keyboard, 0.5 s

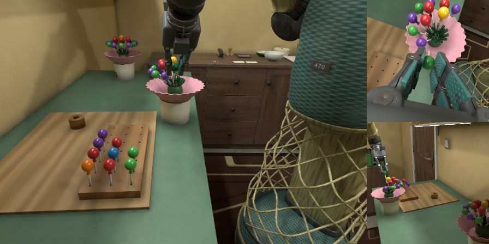R -20 151 624, -12 79 60, 99 5 14, 20. Camera 380, 1 46 89, 100 -2 0

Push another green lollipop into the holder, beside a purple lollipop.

> d7 f10 w22 i3 x8
